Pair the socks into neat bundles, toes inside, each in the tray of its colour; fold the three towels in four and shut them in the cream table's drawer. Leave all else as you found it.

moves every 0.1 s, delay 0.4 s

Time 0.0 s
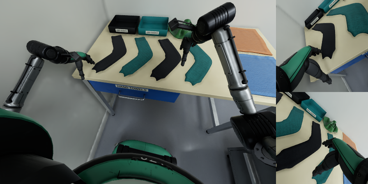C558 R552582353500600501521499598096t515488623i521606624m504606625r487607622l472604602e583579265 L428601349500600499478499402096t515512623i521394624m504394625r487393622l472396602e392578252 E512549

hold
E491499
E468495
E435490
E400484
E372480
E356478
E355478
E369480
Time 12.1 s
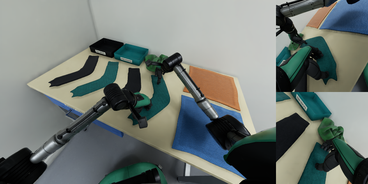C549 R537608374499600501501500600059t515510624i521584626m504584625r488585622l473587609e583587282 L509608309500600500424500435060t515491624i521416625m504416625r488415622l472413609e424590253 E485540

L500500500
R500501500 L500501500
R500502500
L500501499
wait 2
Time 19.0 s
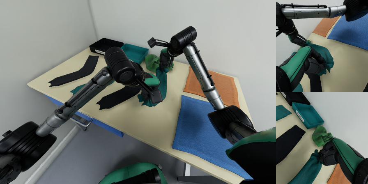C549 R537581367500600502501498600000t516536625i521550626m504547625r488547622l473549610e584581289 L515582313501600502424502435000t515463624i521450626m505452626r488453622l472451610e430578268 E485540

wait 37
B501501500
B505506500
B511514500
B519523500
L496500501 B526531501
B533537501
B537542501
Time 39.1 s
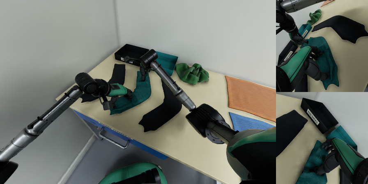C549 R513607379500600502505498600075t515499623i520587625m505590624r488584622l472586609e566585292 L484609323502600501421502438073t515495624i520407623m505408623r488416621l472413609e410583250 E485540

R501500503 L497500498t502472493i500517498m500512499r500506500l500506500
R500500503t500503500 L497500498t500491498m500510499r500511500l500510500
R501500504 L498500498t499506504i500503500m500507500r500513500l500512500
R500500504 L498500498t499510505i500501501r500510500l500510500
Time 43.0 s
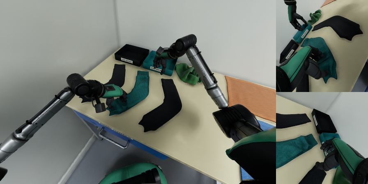C549 R536590374500600500459500591050t515514625i521579625m504580625r488580622l472582609e588579289 L480607320502600501421502438050t515486624i521421625m504421625r487420622l472418609e406583246 E485540

L500504499
L500505499
L500505500
L500503500
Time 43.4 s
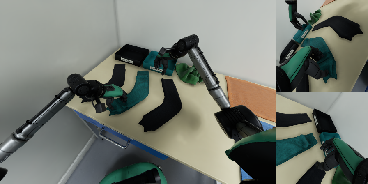C549 R537590374500600500458500591050t515514625i521579625m504580625r488580622l472582609e589579288 L480608320502600501421502438050t515486624i521421625m504421625r487420622l472418609e406583246 E485540

hold
hold
hold
L501501500t500494500i500505500m500505500r500505500l500504500
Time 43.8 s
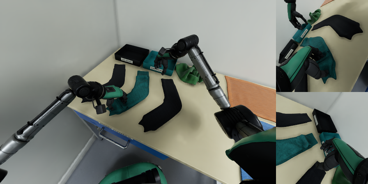C549 R537590374500600500458500591050t515514625i521579625m504580625r488580622l472582609e589579288 L480609320502600501421502438050t515486624i521421625m504421625r487420622l472418609e406583246 E485540

L501501501
L502501502i500505500r500505500
L502501502t500496500i500505500m500505500r500505500l500504500
L502501501t500496500i500505500r500505500l500504500
L502501501t500496500i500505500m500504500r500505500l500504500
L502502501t500496500i500505500m500505500r500505500l500504500
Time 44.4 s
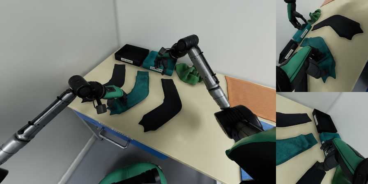C549 R537590374500600500458500591050t515514625i521579625m504580625r488580622l472582609e589579288 L480609320502600501421502438042t515482624i521424625m504425625r487424622l472422609e407583246 E485540

L502502501t500496500i500505500r500505500l500504500
L502501501t500495500i500505500m500504500r500506500l500505500
L502501501500501501500t500495500i500506500m500504500r500506500l500505500
L502502502t500495500i500506500m500504500r500506500l500505500
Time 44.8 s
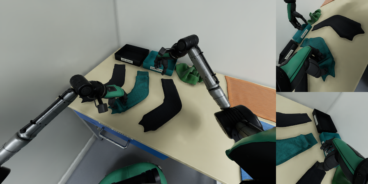C549 R537590374500600500458500591050t515514625i521579625m504580625r488580622l472582609e589579288 L481609321502600501421502438033t515478624i521429625m504429625r487430622l472426609e407583247 E485540

L502502502t500495500i500506500m500504500r500506500l500506500
L502502501t500495500i500506500m500504501r500506500l500506500
L502502501t500495500i500506500m500504501r500506500l500506500
L502502501t500495499i500507499m500505500r500506500l500506500
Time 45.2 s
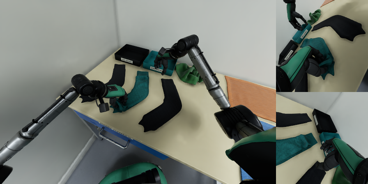C549 R537590374500600500458500591050t515514625i521579625m504580625r488580622l472582609e589579288 L482609322501600501421502439023t515473625i521435626m504435625r487437622l472432610e408583248 E485540

L502502501t500494500i500507500m500506500r500506500l500506500
L502502501i500507500m500505500r500506499l500506500
L501502501t501495500i500507499m500505500r500506499l500506500
L502502501t501494499i500508498m500506500l500506500
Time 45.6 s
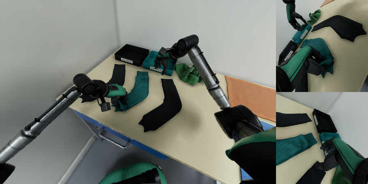C549 R537590374500600500458500591050t515514625i521579625m504580625r488580622l472582609e589579288 L483609323501600501421502439012t515468625i521441626m504440626r487444622l472439610e409583249 E485540

L502502502t501496499i500504499m500506500r500503500l500506500
Lm500506499
Lt501486496i499507497m500503498
Lt503470489i498515494m500506496
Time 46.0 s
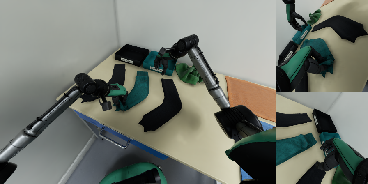C549 R537590374500600500458500591050t515514625i521579625m504580625r488580622l472582609e589579288 L484609323501600501421502439006t514468626i521447626m504446626r487451622l472446610e410583250 E485540

Lt506457479i498523489m501510494
Lt507454475i498526487m501512493
L500501500
L500499500500499500500
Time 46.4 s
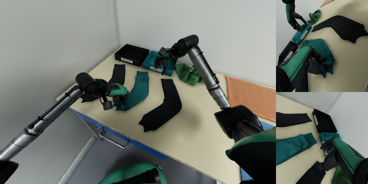C549 R537590374500600500458500591050t515514625i521579625m504580625r488580622l472582609e589579288 L485609324501600501421502439004t514468625i521448626m504449626r487452622l472451610e410583250 E485540

L501496500500498500500
L502492501500498500500
L503489502500497500500
L504487504500497500500
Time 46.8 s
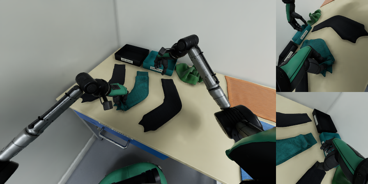C549 R537590374500600500458500591050t515514625i521579625m504580625r488580622l472582609e589579288 L485609324501600501421502439002t514465625i521448626m503449626r487452622l472451610e410583250 E485540

L505487504500496500500
L506487506500496500500
L507488506500496500500
L508489507500495500500
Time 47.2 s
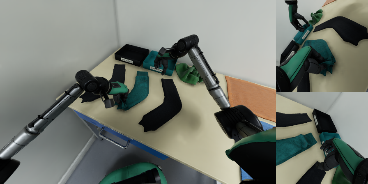C549 R537590374500600500458500591050t515514625i521579625m504580625r488580622l472582609e589579288 L485606324501600501423502436002t515465625i521448626m502449626r487452622l472451610e411583251 E485540

L508490508500495500500
L508492508500496500500
L508493507500497500500
L506495506500497500500
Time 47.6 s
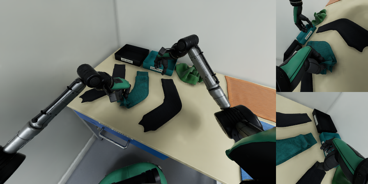C549 R537590374500600500458500591050t515514625i521579625m504580625r488580622l472582609e589579288 L488601326501600501427501432002t514465625i521448626m502449626r487452622l472451610e413582255 E485540

L504497504
hold
hold
hold
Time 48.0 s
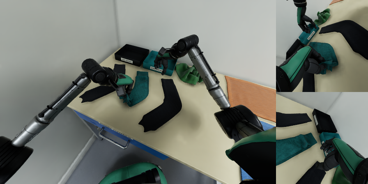C549 R537590374500600500458500591050t515514625i521579625m504580625r488580622l472582609e589579288 L491598330501600501431501428002t514465625i521448626m502449626r487452622l472451610e417581258 E485540

hold
hold
hold
hold
hold
hold
hold
hold
hold
Lt506456476
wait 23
L502499502500499500500
L504499504500498500500
L506500507500497500500
L508501509501496500500
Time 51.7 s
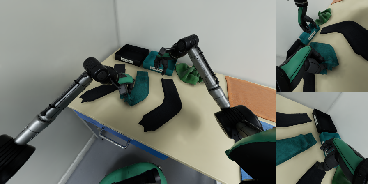C549 R537590374500600500458500591050t515514625i521579625m504580625r488580622l472582609e589579288 L491598330501600501431501427001t515464625i521448626m502449626r487452622l472451610e418580260 E485540

L509501511501495500500
L510501512500495500500
L510502512500495500500
L509503511500495500500
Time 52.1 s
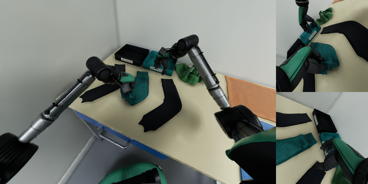C549 R537590374500600500458500591050t515514625i521579625m504580625r488580622l472582609e589579288 L493598332501600501434501425001t515464625i521448626m502449626r487452622l472451610e419580261 E485540

L508504511501495499500
L507505511501496499500
L507509510502497499500
L507510510502498499500
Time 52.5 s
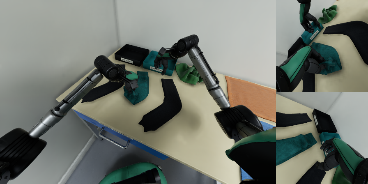C549 R537590374500600500458500591050t515514625i521579625m504580625r488580622l472582609e589579288 L497599337501600501439501421001t515464625i521448626m502449626r487452622l472451610e424580264 E485540

L505512508502498499500
L504511507501498499500
L503509505
L502506504501499500500
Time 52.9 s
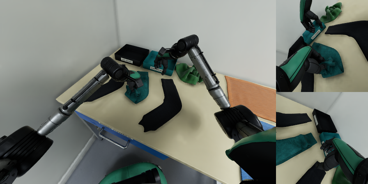C549 R537590374500600500458500591050t515514625i521579625m504580625r488580622l472582609e589579288 L500602342502600503443503418001t515464625i521448626m502449626r487452622l472451610e428580265 E485540

L501503502501499500500
L500502500
hold
hold
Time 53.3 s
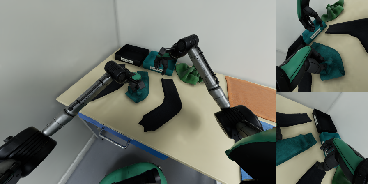C549 R537590374500600500458500591050t515514625i521579625m504580625r488580622l472582609e589579288 L502606345503600504445505417001t515464625i521448626m502449626r487452622l472451610e430581265 E485540

hold
L501500501t505461479i497523489m502510494r500499500l500498500
L501500502t503479491i499505498m502499498r500492500l499492501
L502500502t501503499i499490500m501487500r500482500l499481500
L502500502t500512500i499485500m501483500r501481499l499478500
L502499502t500516501i499483499m501485500l501485499
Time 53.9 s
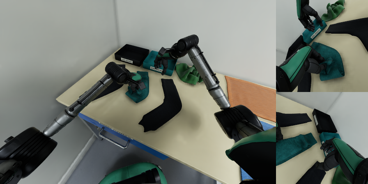C549 R537590374500600500458500591050t515514625i521579625m504580625r488580622l472582609e589579288 L502606345503600504446505416001t515464625i521448626m502449626r487452622l472451610e430581265 E485540

L502499503t499515500i500489498m501492499l501493499
L502499502t500510500i500497499m501498500
L502500502t500507500m500501500r500499500
L501500502t500504500
